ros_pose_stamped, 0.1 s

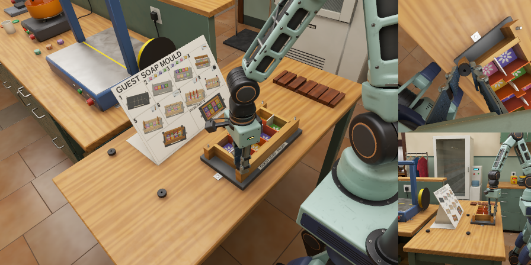R 320 106 96, 1 1 -100, 92 -39 0, 27. Base. Camera -33 522 774, 56 -44 -70, -69 -72 -10
pose: {position: {x: 0.3195, y: 0.1060, z: 0.0963}, orientation: {x: -0.835, y: -0.550, z: -0.005, w: 0.002}}
gripper: {position: 0.0270}
base: {forward: 0.0000, left: 0.0000, turn_left: 0.000}

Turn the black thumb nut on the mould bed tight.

pose: {position: {x: 0.3191, y: 0.1046, z: 0.0948}, orientation: {x: -0.947, y: -0.322, z: 0.001, w: 0.001}}
gripper: {position: 0.0232}
base: {forward: 0.0000, left: -0.0001, turn_left: 0.000}
